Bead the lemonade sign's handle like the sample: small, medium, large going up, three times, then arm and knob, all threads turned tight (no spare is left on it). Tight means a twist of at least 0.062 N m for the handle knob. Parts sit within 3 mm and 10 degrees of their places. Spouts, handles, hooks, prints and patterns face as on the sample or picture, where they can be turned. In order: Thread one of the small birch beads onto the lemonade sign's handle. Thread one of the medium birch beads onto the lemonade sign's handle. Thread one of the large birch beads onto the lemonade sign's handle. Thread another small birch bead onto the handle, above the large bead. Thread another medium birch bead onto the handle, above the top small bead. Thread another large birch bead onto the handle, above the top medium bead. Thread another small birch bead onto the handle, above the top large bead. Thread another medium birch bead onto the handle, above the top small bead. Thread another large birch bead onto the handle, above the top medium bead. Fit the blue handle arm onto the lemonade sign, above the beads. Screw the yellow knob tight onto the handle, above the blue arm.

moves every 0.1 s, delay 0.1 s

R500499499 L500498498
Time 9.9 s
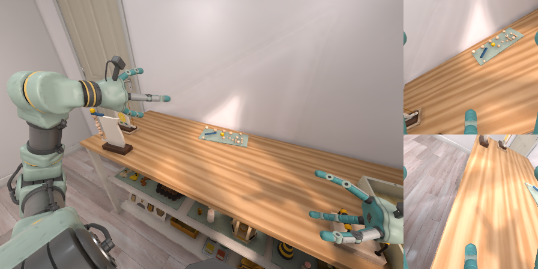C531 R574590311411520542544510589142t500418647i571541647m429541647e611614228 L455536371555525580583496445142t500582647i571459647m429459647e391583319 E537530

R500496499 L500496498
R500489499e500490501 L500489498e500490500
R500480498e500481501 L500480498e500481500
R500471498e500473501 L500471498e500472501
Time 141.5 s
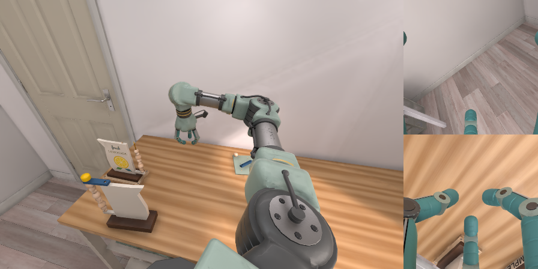C533 R489604397507597521485522404032t500476647i521512647m480512646e553556362 L357535175417525550551496586142t500582647i571459647m429459647e412582114 E444533

R564525520504521499500
R564525520504521499500
R565526521504522499500
R564526521504522499500
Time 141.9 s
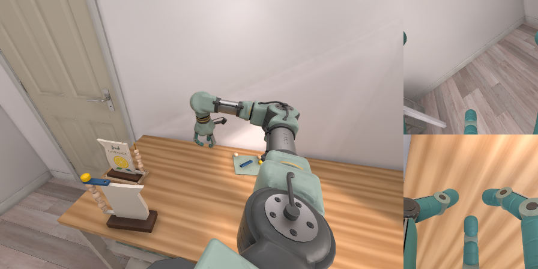C533 R510613404513596523462527411032t500476647i521512647m480512646e565558357 L357535175417525550551496586142t500582647i571459647m429459647e412582114 E444533

R564526521504521499500
R563526520504521500500
R561527519504520500500
R556528517503519500500
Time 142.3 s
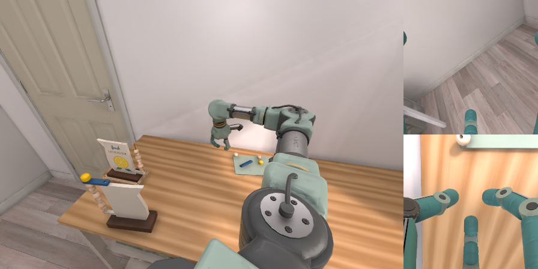C533 R531623411520595523442530424032t500476647i521512647m480512646e573558352 L357535175417525550551496586142t500582647i571459647m429459647e412582114 E444533

R542530513503515499500
R526529508502511499500
R512523504
R504514502501503500500
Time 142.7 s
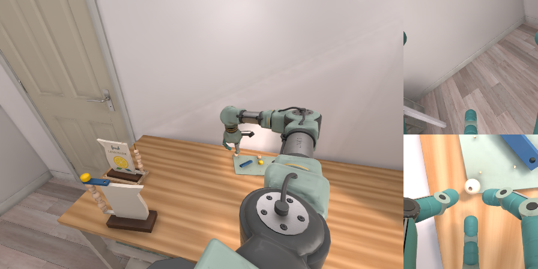C533 R544633416524595522430532436032t500476647i521512647m480512646e574559352 L357535175417525550551496586142t500582647i571459647m429459647e412582114 E444533

hold
R501501499
hold
R501499499
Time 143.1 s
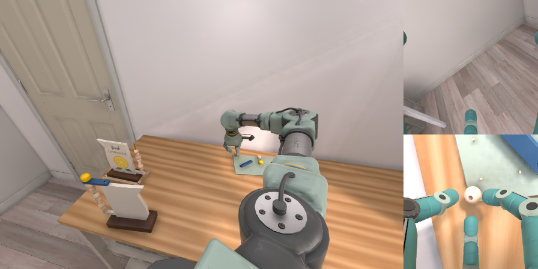C533 R545635416525594522429533437032t500476647i521512647m480512646e574559352 L357535175417525550551496586142t500582647i571459647m429459647e412582114 E444533

hold
hold
R501503500
R502508500
R504513501
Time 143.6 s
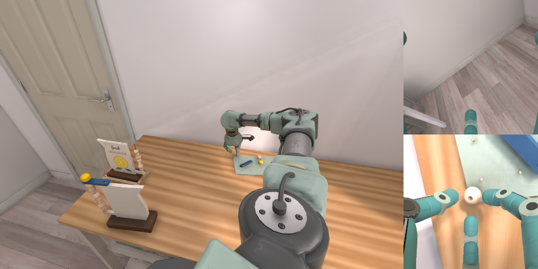C533 R545636417525594522429533437032t500476647i521512647m480512646e574559352 L357535175417525550551496586142t500582647i571459647m429459647e412582114 E444533

R504514502
R504511502
R503508502
hold
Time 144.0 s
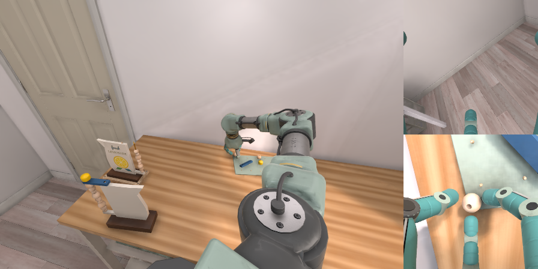C533 R546640417525594522429533437032t500476647i521512647m480512646e573560353 L357535175417525550551496586142t500582647i571459647m429459647e412582114 E444533

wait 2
Ri501501500
hold
Ri501501501
hold
R500499499t500502500i500501501m501499500
Rt500506499i496499500m504497500
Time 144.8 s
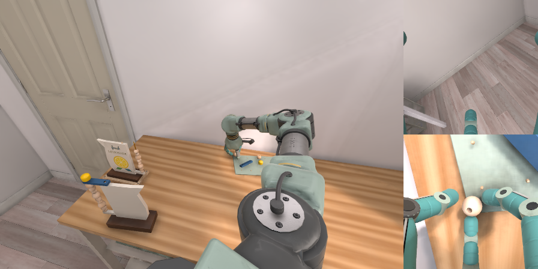C533 R546642418525594522429533437032t500476647i520511646m480512646e572560353 L357535175417525550551496586142t500582647i571459647m429459647e412582114 E444533

Rt500506500i496498500
Rt500505500i496498500m504498500
Rt500504500i496498500m504498500
Rt500505500i496498500m500500501
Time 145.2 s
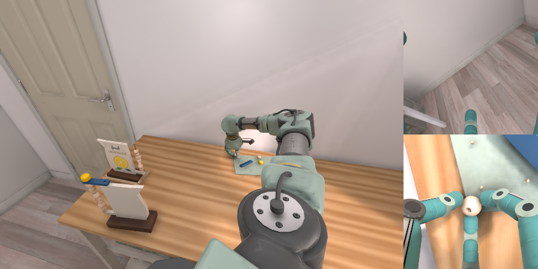C533 R546642418525594522429533437022t500482647i517509646m483510647e572560353 L357535175417525550551496586142t500582647i571459647m429459647e412582114 E444533

Rt500502499i497499499m503498499
Rt500503498i495498498m505497497
Ri496498498
R501494499
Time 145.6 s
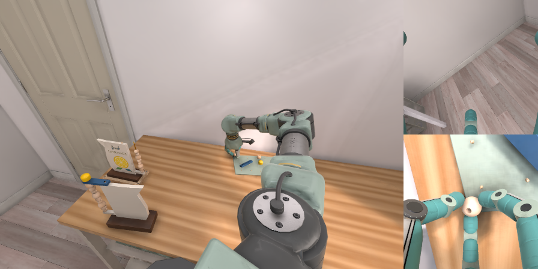C533 R546642418524594522429533437020t500483646i516509646m483509646e572560353 L357535175417525550551496586142t500582647i571459647m429459647e412582114 E444533

R501488499i497499498m504498498
R498477498500498500500
R494467497500495500500
R480462492500491500500
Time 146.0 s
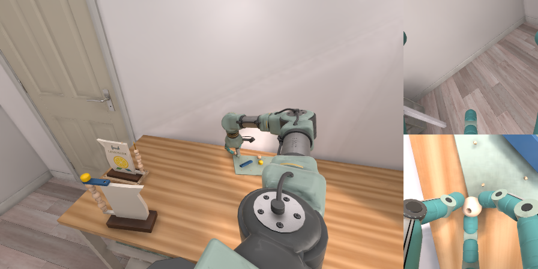C533 R546638417524594522430533437020t500483646i516509646m484509646e573560352 L357535175417525550551496586142t500582647i571459647m429459647e412582114 E444533

R464461486500487500500
R449464482500484500500
R442467479500482500500
R440469478500482500500
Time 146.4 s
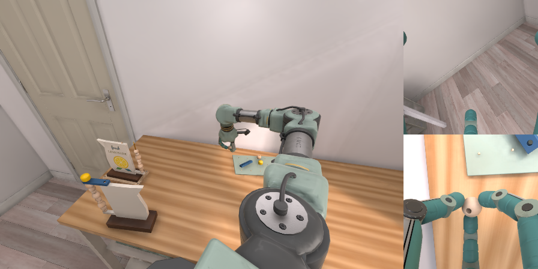C533 R534626413521594525440533427020t500483646i516509646m484509646e574558352 L357535175417525550551496586142t500582647i571459647m429459647e412582114 E444533

R440470478500482500500i496498498m505498498
R440470478500482500500
R440469478500482500500e471497515 Le500499500
R440470478500482500500e467495514
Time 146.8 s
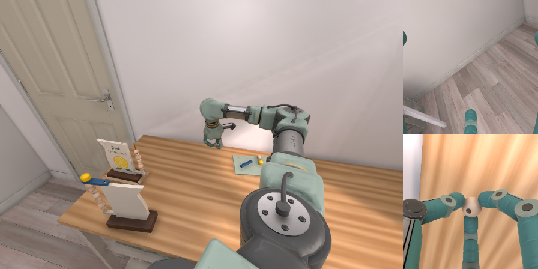C533 R513616406515594529457533416020t500483646i516509646m484509646e568558356 L357535175417525550551496586142t500582647i571459647m429459647e412582114 E444533

R440469478500482500500e464493515
R440470478500482500500e460492515
R440470478500482500500e459490514
R440470478500482500500
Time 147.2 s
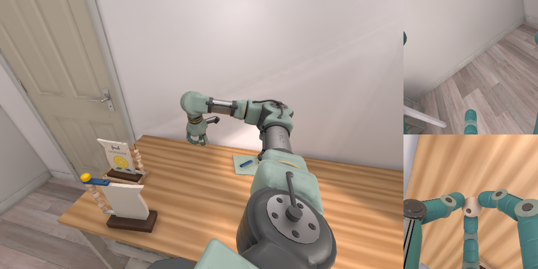C533 R491605398508594532478533408020t500483646i516509646m484509646e554556362 L357535175417525550551496586142t500582647i571459647m429459647e412582114 E444533

R440470478500482500500
R440470478499482500500
R440470478500482500500
R440469478500482501500
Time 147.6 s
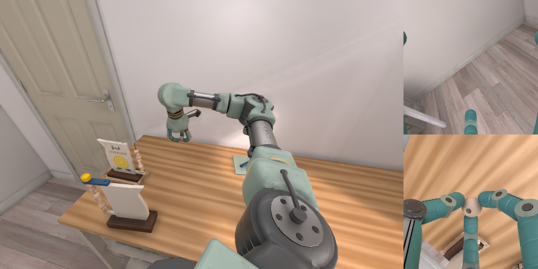C533 R470596391502594533497533406020t500483646i516509646m484509646e538552365 L357535175417525550551496586142t500582647i571459647m429459647e412582114 E444533

R440469478500482501500
R440470478500482501500
R440471478500482500500
R440474478500482500500
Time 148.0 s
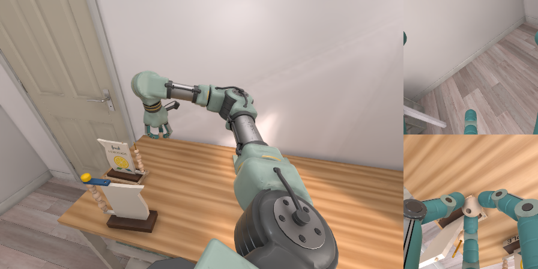C533 R452587385495594532514533407020t500483646i516509646m484509646e526548366 L358535175417525550551496586142t500582647i571459647m429459647e413582114 E444533

R441479479500483500500
R450488482500486500500i495499499
R462498486500489501500
R477504491
